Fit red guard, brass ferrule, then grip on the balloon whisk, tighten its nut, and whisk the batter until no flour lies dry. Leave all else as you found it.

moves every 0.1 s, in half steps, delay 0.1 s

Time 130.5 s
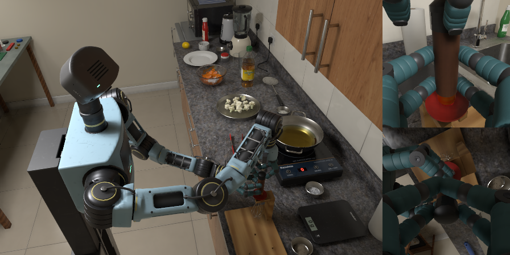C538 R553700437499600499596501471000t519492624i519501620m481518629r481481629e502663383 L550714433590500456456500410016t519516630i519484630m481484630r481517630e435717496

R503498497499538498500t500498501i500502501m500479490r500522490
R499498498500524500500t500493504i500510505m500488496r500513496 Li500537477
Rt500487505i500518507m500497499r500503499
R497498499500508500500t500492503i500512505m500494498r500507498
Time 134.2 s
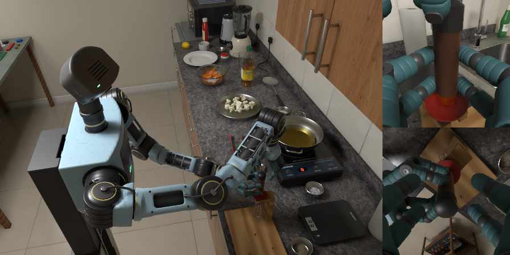C538 R554695436500600500578500438050t519467631i519533631m481533631r481467631e502662384 L550714433590500457457500410016t519516630i519484630m481484630r481517630e435717496

R461416467538488482500e509500376
R443418452555482476500e496514332
R427424443565478475500e473536316
R419428439571476473500e451550326
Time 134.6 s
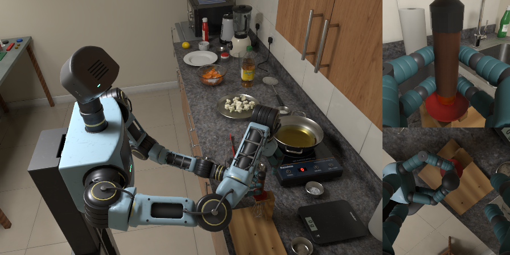C538 R549682432509597522583505444088t519448631i519552631m481552631r481448631e503661368 L550714433590500456456500410016t519516630i519484630m481484630r481517630e435717496

R417428440571476473500t500499500e433562346
R420428441573476472500e418570365
R422428443572476470500e405570381
R425430444572476470500e395568395
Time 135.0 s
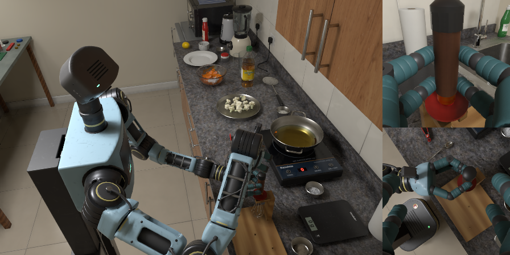C538 R536670423518578561591511459090t519447631i519553631m481553631r481447631e495670341 L550714433590500456456500410016t519516630i519484630m481484630r481517630e435717496

R427430443572476470500
R426430446572476470500
R426430448572476470500
R430432451572476470500e402592499
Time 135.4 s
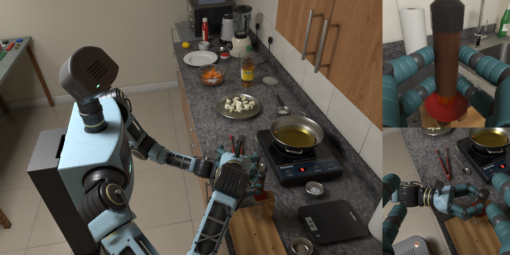C538 R525657414518543588597509476090t519447631i519553631m481553631r481447631e477681324 L550714433590500457457500410016t519516630i519484630m481484630r481516630e435717496

R440440456563480474500
R453452464551484478500
R470470477533490486500
hold
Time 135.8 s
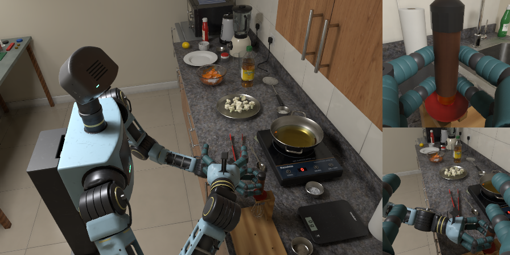C538 R515647407511509599599501489090t519447631i519553631m481553631r481447631e463695325 L550714433590500457457500410016t519516630i519484630m481484630r481517630e435717496

hold
hold
hold
hold
R496498501
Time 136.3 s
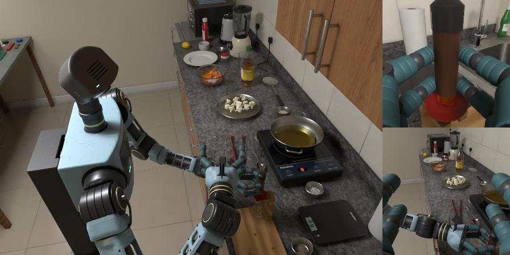C538 R514646406510504599600500490090t519447631i519553631m481553631r481447631e461698327 L550714433590500457457500410016t519516630i519484630m481484630r481517630e435717496

L492498501
L483496500
L467494497t499477490i501536476m501537475r501462474
L456494494
L443494495
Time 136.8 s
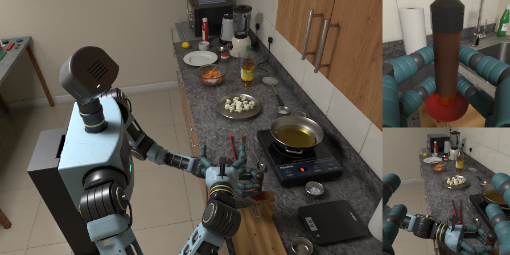C538 R514646406510504599600500490090t519447631i519553631m481553631r481447631e461698327 L548714433590500457457500410016t518517630i519484630m481484630r481517630e433717496

L434494494
L434478506i501535477m501537476r501462474
L442448529
L455416552t500477490i501535478m501536477r501463475
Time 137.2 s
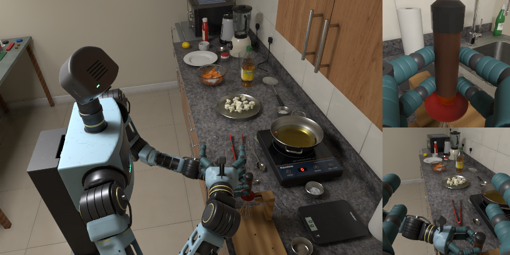C538 R514646406510504599600500490090t519447631i519553631m481553631r481447631e461698327 L538712432590500457457500410016t518517630i519484630m481484630r481517630e425718497

L464396572
L471392587499496498500
L478398601499490498500e503462592
L488416615499482498500e491466575
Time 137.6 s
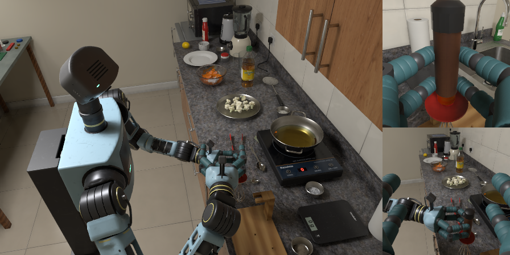C538 R514646406510504599600500490090t519447631i519553631m481553631r481447631e461698327 L532697444591501458458500409016t518517630i519484630m481484630r481517630e423715511

L500436625499472498500e479474554
L509458633499466498500
L517478638499460498500
L520490641499456498500
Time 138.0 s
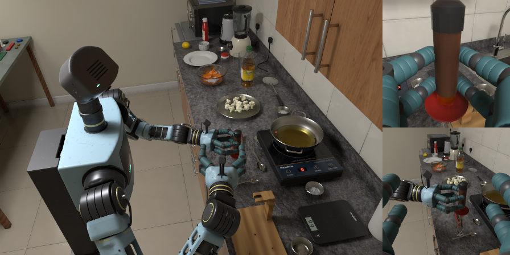C538 R514646406510504599600500490090t519447631i519553631m481553631r481447631e461698327 L532687464596500471471500404016t518517630i519484630m481484630r481517630e420710522

L524496644500454500500e473506488
L524498644500454500500e483508487
L524498644500454500500e493508486
L524498644499452498500t500478491i501534479r501464476e500510483
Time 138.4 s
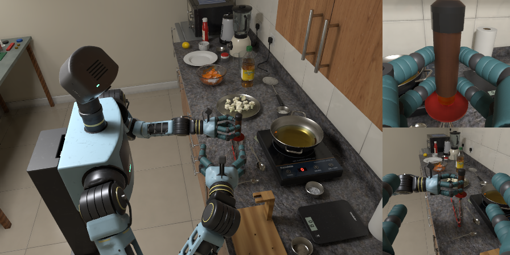C538 R514646406510504599600500490090t519447631i519553631m481553631r481447631e461698327 L536686487600500495495500400016t518517630i519484630m481484630r481517630e415710521

L525498644499452498500
L525498644499452498500
L525498644500454500500t500478490m500535478
L524498644500454500500i500533480m500535479r500464477e534508484
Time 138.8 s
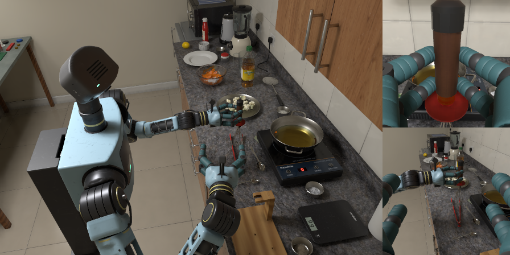C538 R514646406510504599600500490090t519447631i519553631m481553631r481447631e461698327 L540686511598500520520500402016t518517631i519484630m481484630r481517630e415712519

L524498644500456500500e542504487
L524498644500458500500e545500495
L524498644499464498500t500479491i500532481m500534480r500465478e546492505
L524498644499474498500
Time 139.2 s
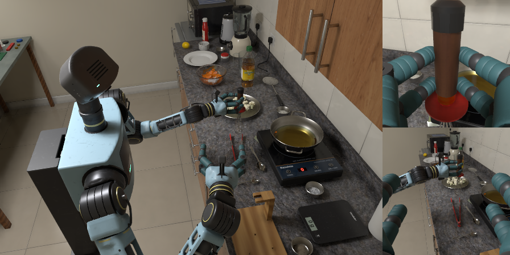C538 R514646406510504599600500490090t519447631i519553631m481553631r481447631e461698327 L544686535591500542542500409016t518517631i519484630m481484630r481517630e421712517

L523498643499484498500
L520496629
L515496607
L508494576e515476535
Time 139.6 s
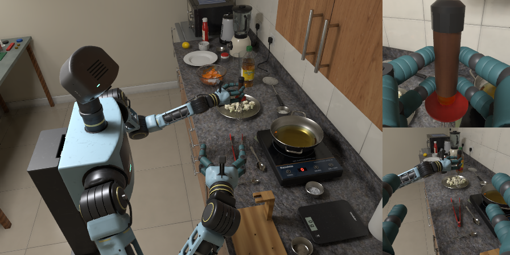C538 R514646406510504599600500490090t519447631i519553631m481553631r481447631e461698327 L548687557586499550550500414017t518517631i519484630m481484630r481517630e426709521

L503496544498498501500e508484523
L500496517e507490513
hold
hold
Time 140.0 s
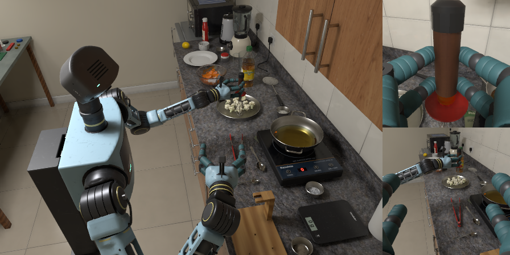C538 R514646406510504599600500490090t519447631i519553631m481553631r481447631e461698327 L548686565586500551551500414017t518517631i519484630m481484630r481517630e428706526

R497500499
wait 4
L497498497
hold
hold
hold
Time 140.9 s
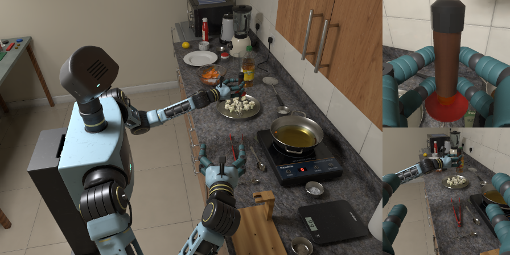C538 R514646406510504599600500490090t519447631i519553631m481553631r481447631e461698327 L548686564586500551551500414017t518517631i519484630m481484630r481517630e428706526

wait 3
B500501500
B500502500
B500502500
L498498501 B500503500
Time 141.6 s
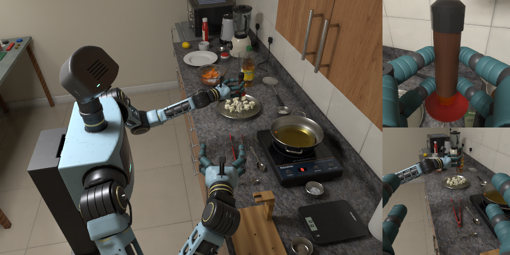C538 R514646407510504599600500490090t519447631i519553631m481553631r481447631e461698327 L548686565586500551551500414017t518517631i519484630m481484630r481517630e428706526

B500503500
B500503500
B500503500
B500504500
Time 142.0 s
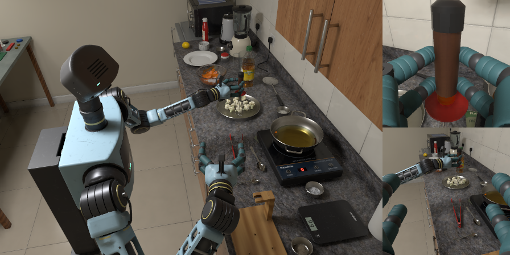C538 R514646408510504599600500490090t519447631i519553631m481553631r481447631e461698329 L548686566586500551551500414017t518517631i519484630m481484630r481517630e428706527

B500505500
B500505500
B500505500
B500505500
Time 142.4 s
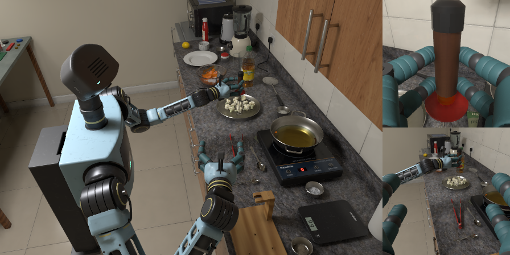C538 R514646410510504599600500490090t519447631i519553631m481553631r481447631e460698330 L548686568586500551551500414017t518517631i519484630m481484630r481517630e427706529

B500505500
B500505500
B500505500
B500505500
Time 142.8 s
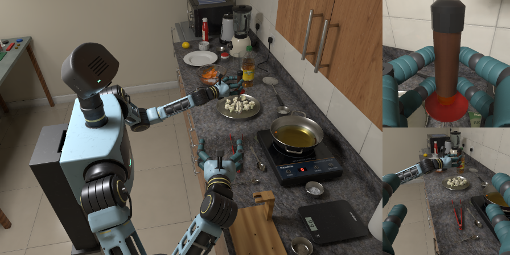C538 R513646412510504599600500490090t519447631i519553631m481553631r481447631e460698333 L548686570586500551551500414017t518517631i519484630m481484630r481517630e427706531

B500506500
B500506500
B500506500
B500505500
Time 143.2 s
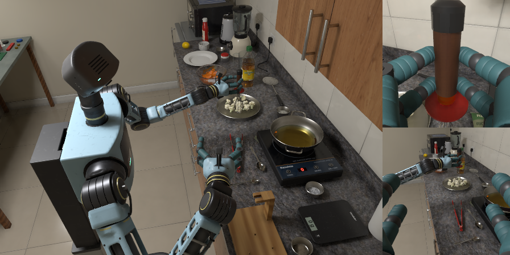C538 R513646414510504599600500490090t519447631i519553631m481553631r481447631e460698335 L547686572586500551551500414017t518517631i519484630m481484630r481517630e427706534

B500505500
B500505500
B500505500
B500505500
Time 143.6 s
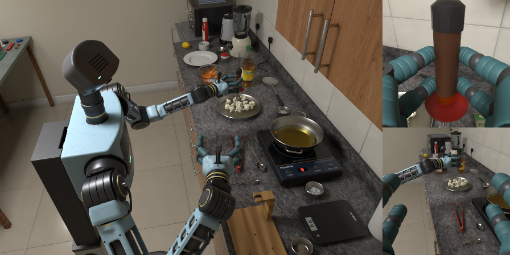C538 R512646417510504599600500490090t519447631i519553631m481553631r481447631e459698337 L547686575586500551551500414017t518517631i519484630m481484630r481517630e426706536

B500505500
Lt501479490i500531482m500533480r500466478 B500504500
B500504500
B500504500
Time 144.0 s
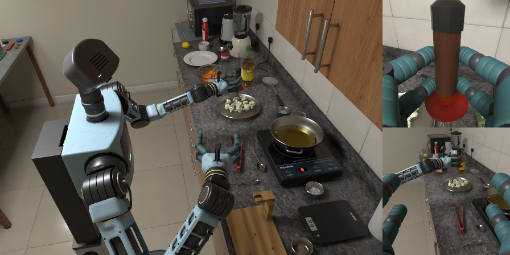C538 R512646419510504599600500490090t519447631i519553631m481553631r481447631e459698339 L547686577586500551551499414016t519517630i519484630m481484630r481517630e426706538

Lt500478490i499533481m500534479r500465477 B500503500
B500503500
hold
B500502500
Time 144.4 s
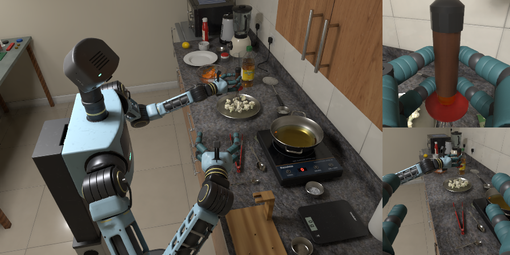C538 R512646420510504599600500490090t519447631i519553631m481553631r481447631e459698340 L546686578586500551551500414016t519516630i519484630m481484630r481517630e426706539

hold
B500502500
hold
hold
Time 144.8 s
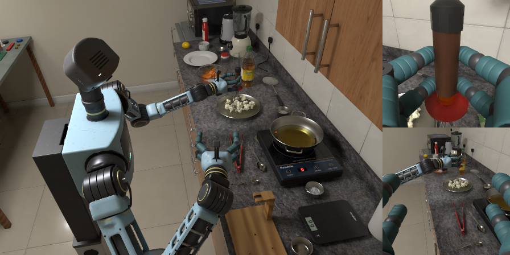C538 R512646420510504599600500490090t519447631i519553631m481553631r481447631e459698341 L546686578586500551551500414016t519516630i519484630m481484630r481517630e425706540

hold
B500502500
B500504500
B500505500
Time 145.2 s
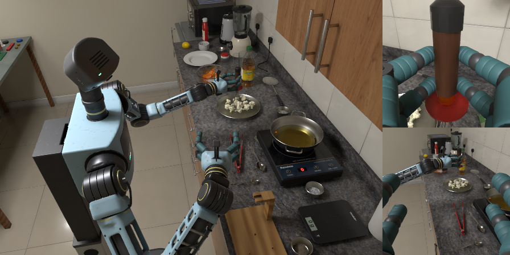C538 R512646421510504599600500490090t519447631i519553631m481553631r481447631e459698342 L546686579586500551551500414016t519516630i519484630m481484630r481517630e425706540

B500506500
B500508500
B500509500
B500510500
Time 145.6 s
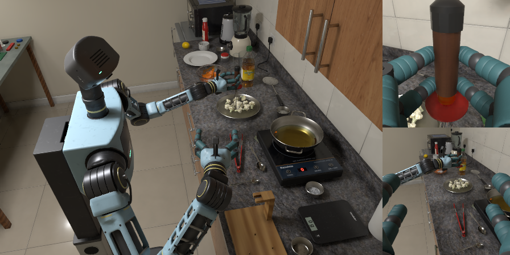C538 R511646424510504599600500490090t519447631i519553631m481553631r481447631e458698344 L546686582586500551551500414016t519516630i519484630m481484630r481517630e425706543

B500510500
B500511500
B500511500
B500510500
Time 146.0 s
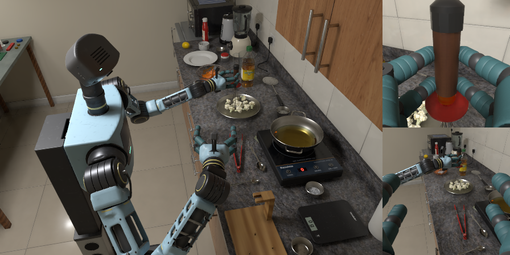C538 R511646428510504599600500490090t519447631i519553631m481553631r481447631e457698348 L545686586586500551551500414016t519516630i519484630m481484630r481517630e424706547

B499509500
B499509500
L497496497 B500509500
B501507500
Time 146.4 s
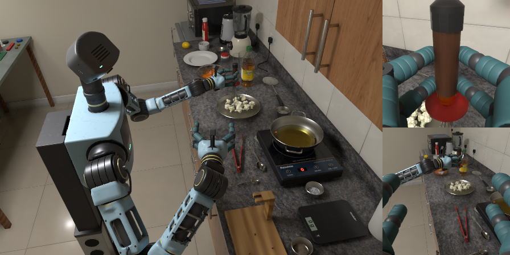C538 R510646432510504599600500490090t519447631i519553631m481553631r481447631e457698352 L544686590586500551551500414016t519516630i519484630m481484630r481517630e423706551

B500506500
B500504500
B500503500
hold
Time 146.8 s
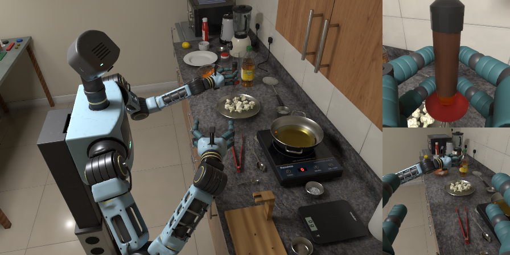C538 R510646435510504599600500490090t519447631i519553631m481553631r481447631e456698355 L544686593586500551551499414016t519516630i519484630m481484630r481517630e423706554

hold
hold
B500501500
B500502500
